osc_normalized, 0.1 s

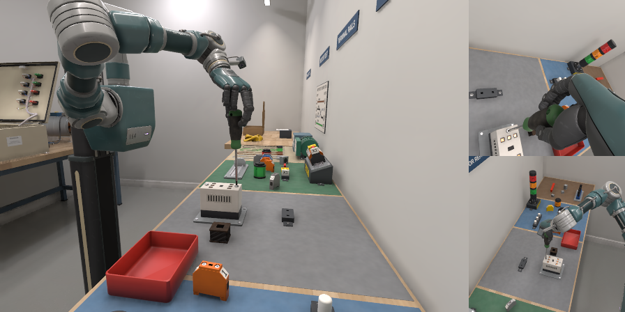R 515 -121 262, 1 -4 -100, 84 -54 3, 24, tips 11 26 124, 23 62 124, 7 68 125, -10 43 56, -22 42 51. Base. Camera 713 -770 302, -30 94 -19, 95 30 0

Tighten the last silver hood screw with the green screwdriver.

[-0.002, -0.007, 0.000, 0.000, 0.000, 0.000, 0.82, 0.000, 0.000, 0.000, 0.000, 0.000, 0.000, 0.000, 0.000, 0.000, 0.000, 0.000, 0.000, 0.000, 0.000, 0.000, 0.000, 0.000, 0.000]
